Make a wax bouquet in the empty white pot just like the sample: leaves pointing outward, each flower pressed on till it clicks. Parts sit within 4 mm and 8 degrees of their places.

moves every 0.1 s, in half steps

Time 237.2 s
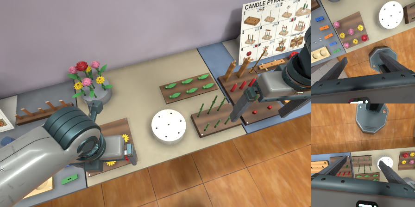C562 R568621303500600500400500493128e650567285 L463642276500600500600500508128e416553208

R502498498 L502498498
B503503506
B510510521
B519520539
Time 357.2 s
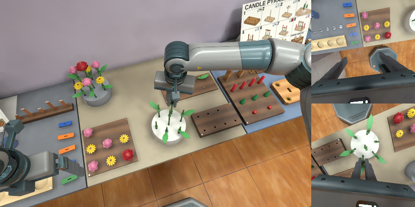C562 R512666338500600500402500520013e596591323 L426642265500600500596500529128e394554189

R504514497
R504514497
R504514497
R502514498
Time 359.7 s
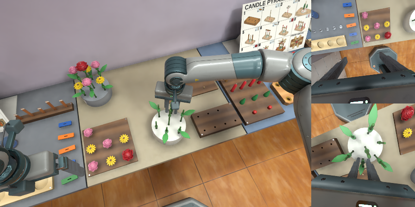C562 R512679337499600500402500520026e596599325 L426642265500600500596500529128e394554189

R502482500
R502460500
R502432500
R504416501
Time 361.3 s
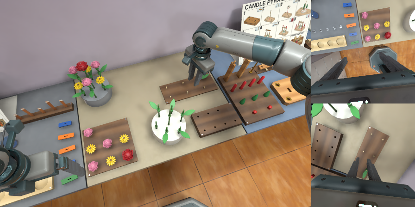C562 R542681378500600499450501587030e607602324 L426642265500600500596500529128e394553189

R576556601502558500500
R566554587502542500500
R546548560502524500500
R528540536
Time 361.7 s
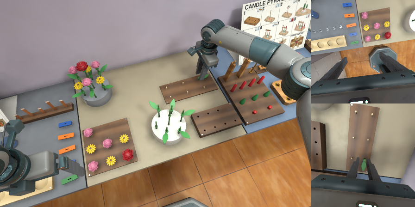C562 R552690391500600499471501596030e604609325 L426642265500600500596500529128e394553189

R513530516
R505520505
R502510502
hold
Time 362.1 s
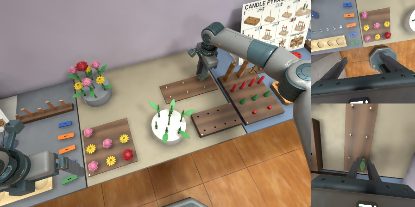C562 R553693393500600499472501596030e603612326 L426642265500600500596500529128e394553188

hold
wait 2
R500502498
R498506498502498500500
R498510498
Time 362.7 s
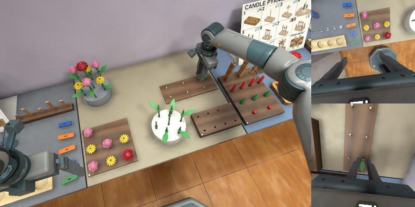C562 R552694393500600500472500596030e603613326 L426642265500600500596500529128e394553189

R497512496502496500500
R500512498
R500512498
R502512498500500500500
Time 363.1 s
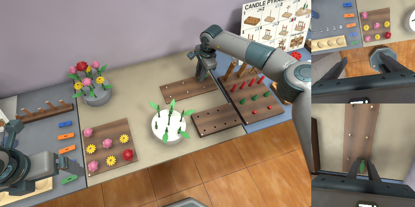C562 R552696393501600500470500595030e603614326 L426642265500600500596500529128e394553189

R502512498
R502508498
hold
hold
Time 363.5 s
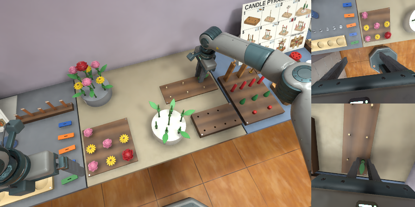C562 R552698393501600500470500595030e603615326 L426642265500600500596500529128e394553189

hold
R500498498500500500479
R500494498
R500478498498500502500
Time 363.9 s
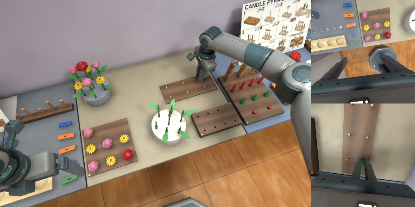C562 R552697393501600500470500595013e602615326 L426642265500600500596500529128e394553189

R499454496500502502500
R487422482500514502500
R474398464500534500496e505438495
R459394442500564500504e507428493
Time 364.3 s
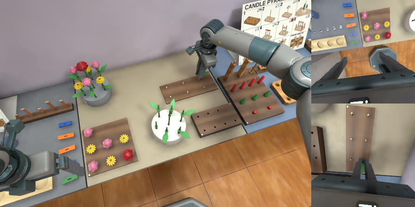C562 R549686390500600500480500598013e604609325 L426642265500600500596500529128e394553189

R448402427498590500500e501426492
R440416416498606500500
R438426412498614500500
R436434411498618500500
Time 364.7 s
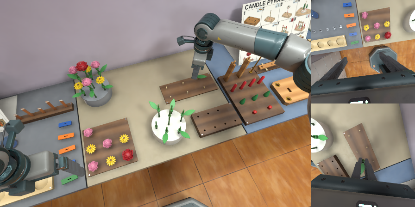C562 R540673378500600500535500594013e605597324 L426642265500600500596500529128e394554189

R433438409498620500500
R431442407498622500500
R431444405500622500500
R431448405500620500500e463438483
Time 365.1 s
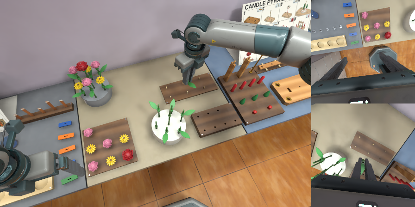C562 R528664364500600500585500553013e603588322 L426642265500600500596500529128e394554189

R431450405500620500500e458434480
R431452405498620502500e454434479
R428452404498620502500
R430454404498620500500
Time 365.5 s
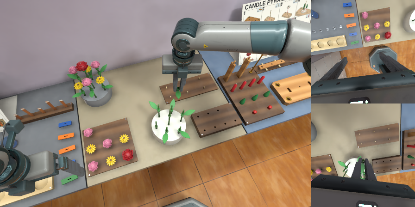C562 R517656349500600500600500491013e597577318 L426642265500600500596500529128e394553189

R428456404498620500500
R428460402498622500500
R428464402500620500500
R428478400500618500500
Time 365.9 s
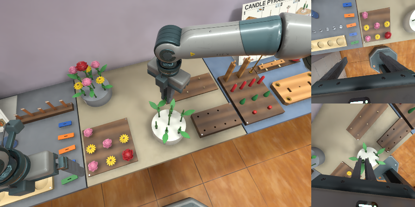C562 R505650334500600500573500432013e587566313 L426642265500600500596500529128e394553189

R430498404500610500500e420446456
R438530416500590500500
R454556436498566500500
R472564460498540502500
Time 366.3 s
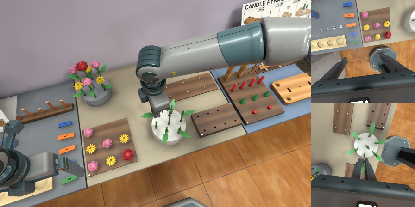C562 R495655322501600500534500406013e575559307 L425642265500600500596500529128e394554189

R486558478
R498542490
R501526496
R502512498
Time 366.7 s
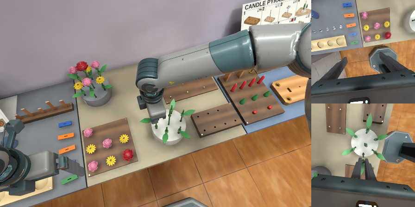C562 R494662320500600499528500404013e573562308 L426642265500600500596500529128e394554189

hold
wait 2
R504500499
R506502499
R508506499
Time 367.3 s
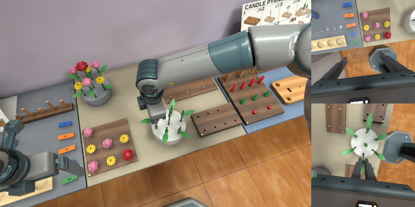C562 R494663320500600500528500404013e572562308 L426642265500600500596500529128e394554189

R510508500500498500500
R510510500
R510510502
R510510500500498500500
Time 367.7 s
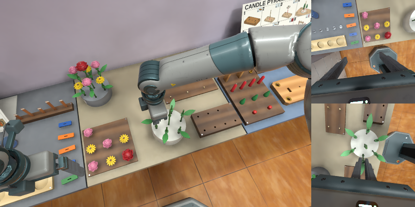C562 R495664320500600500529500404013e573563309 L426642265500600500596500529128e394554189

R508512501
R506512499
R504512499
R504512497
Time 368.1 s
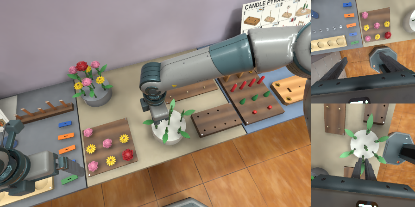C562 R496666320500600499530499405013e573564309 L426642265500600500596500529128e394554189

R504514497
R504514497
R502514500
R502512500
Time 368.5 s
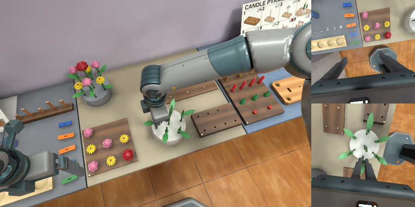C562 R496669320500600499530499405013e573565310 L426642265500600500596500529128e394554189

R502512500
R502512500
R504512497
R504514497
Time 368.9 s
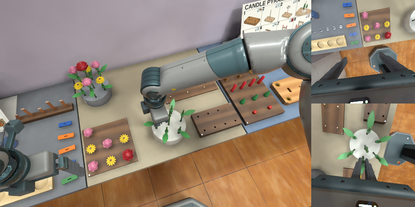C562 R496671321500600500530500405013e572566310 L426642265500600500596500529128e394554189

R504514497
R502514500
R502514500
R502512500
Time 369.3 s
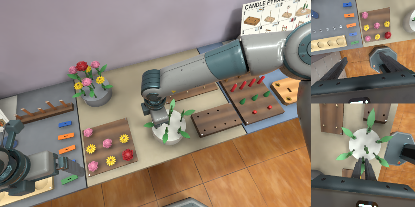C562 R496674320500600499530499405013e572567311 L426642265500600500596500529128e394554189

R502512500
R502512498
R504512497
R504514497
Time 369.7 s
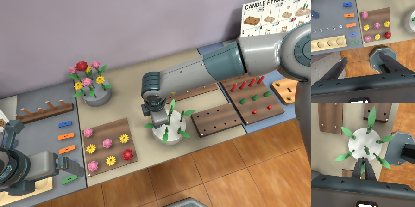C562 R496676320500600499530499405013e571568311 L426642265500600500596500529128e394554189

R504514499
R502514500
R502512500
R502512498500500500514
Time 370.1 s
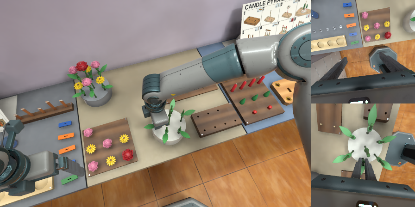C562 R496678321500600499530499405013e571569312 L426642265500600500596500529128e394554189

R502508498500500500513
hold
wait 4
L502498498
L499496494
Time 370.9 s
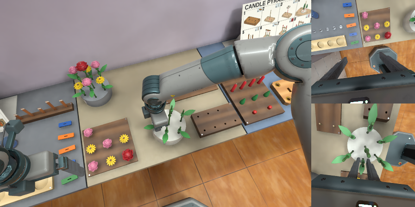C562 R496679320500600499530499405026e570570312 L426642265500600500596500529128e394554189

L495494491500498500500
L492492487502496500500
L490490485502494500500
L487490482502494500500e497502478
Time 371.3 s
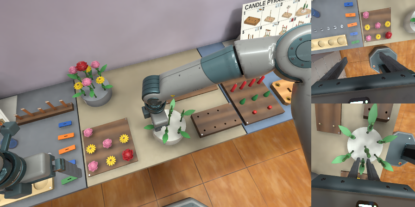C562 R496679320500600499530499405026e570570312 L424641263500600501595499531128e393555186

L484488478502492500500e500500474
L482488474502492500500
L479488469502490500500
L477488467502490500500
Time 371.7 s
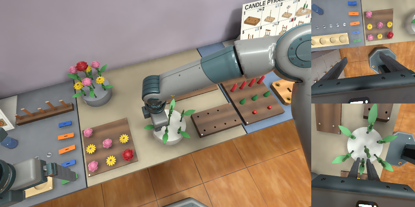C562 R496679320500600499530499405026e570570312 L421640260501600502594499535128e392556180

L476488463502488500500e493514455
L478488461502488498500e495514452
L477488459502488498500e494518448
L479490457502488498500e492526447
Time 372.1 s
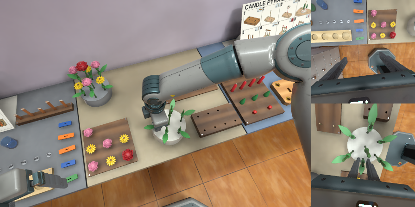C562 R496679320500600499530499405026e570570312 L417638254502600503591497540128e391558172

L479492457501488496500e489532445
L481496454503488495500e489538445
L485498454503488493500e489540445
L489500455503490493500
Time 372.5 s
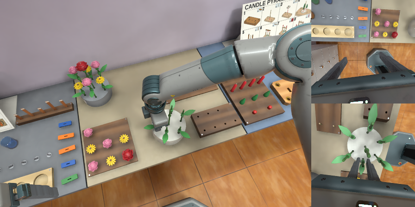C562 R496679320500600499530499405026e570570312 L414637248505600505588493546128e389565162

L491502455501490492500
L494506458501492492500
L498508460502492490500
L500512464502494490500
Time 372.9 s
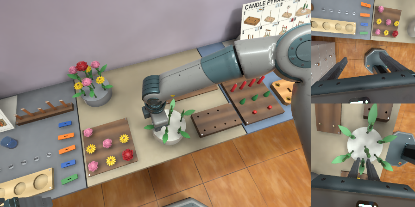C562 R496679320500600499530499405026e570570312 L412638241509599507585488551128e387573153

L505512465502496490500e485566466
L509514468500498490500e484566474
L514516474500500490500e481570483
L517516477500502490500e480572489
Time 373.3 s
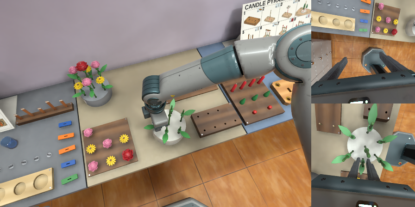C562 R496679320500600499530499405026e570570312 L413641236515598509584482552128e385584148

L519516481500504490500e479574497
L522516484501506492500e478576503
L524516488501506492500e479574509
L527516494501508492500e478572518
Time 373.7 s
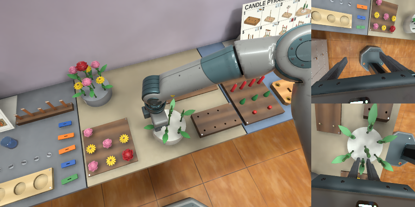C562 R496679320500600499530499405026e570570312 L416644234521597509584477550128e382595147

L528514498501510494500e478572526
L529512502501512494500e477570536
L529508504499514496500e476566542
L529506506500516498500e479554548
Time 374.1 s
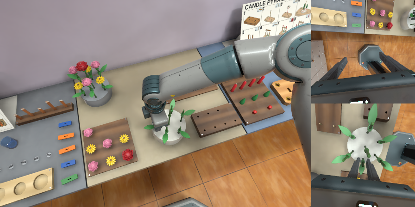C562 R496679320500600499530499405026e570570312 L420646234525596509585474545128e379606151

L529504506500516500500e480546552
L530502508500516502500
L528500510500516502500
L526498510499518504500e487530559
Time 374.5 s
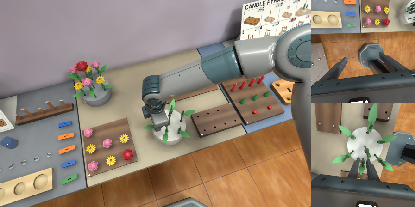C562 R496679320500600499530499405026e570570312 L424647235525597506589474537128e376612158

Re494500501 L526496510499518506500e485522561
Re494500499 L524492510499518508500e487514561
L522490511499516508500e491510560
L520488511500516510500e493504558
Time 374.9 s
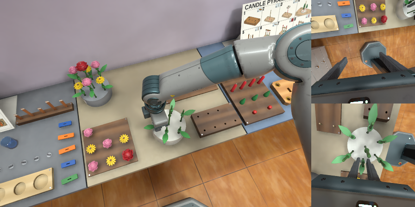C562 R496680320500600499530499405026e570570312 L427646237522597504593478528128e374615167

L518488509500516510500e495498557
L516486510500516512500e496492555
L513486508500514512500e498486551
L511484506498514512500e498484551
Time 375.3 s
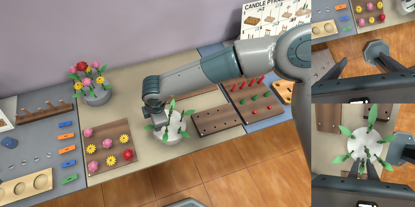C562 R496680320500600499530499405026e570570312 L429645239516599502597484520128e373614176

L509484507498512512500e499480547
L509484505500510512500
L507486505500510512500
L507486505500508512500e501480534
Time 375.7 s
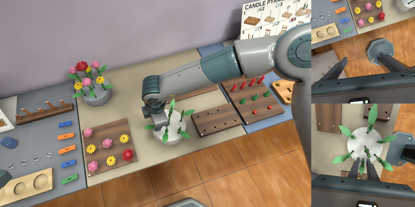C562 R496679320500600499530499405026e570569312 L430642240510600501598490515128e373611183

L505486503500508510500
L505486503500506510500
L504486501499506508500
L504488501499506508500e501484520
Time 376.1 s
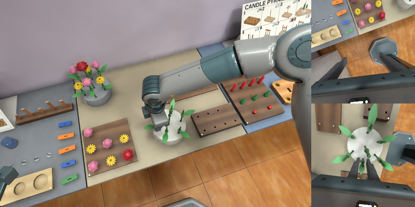C562 R496679320500600499530499405026e570570312 L431641241504600500599496511128e373609187

L502490502501504508500
L502492502501504506500
L502494500501502504500
hold
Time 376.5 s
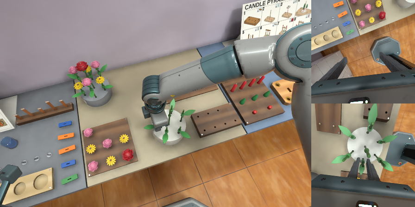C562 R496679320500600499530499405026e570569312 L431639241501600500600499508128e373607189

hold
hold
L504496499
R504494499 L504498501500500502460
R504478499 L510500513500500502460
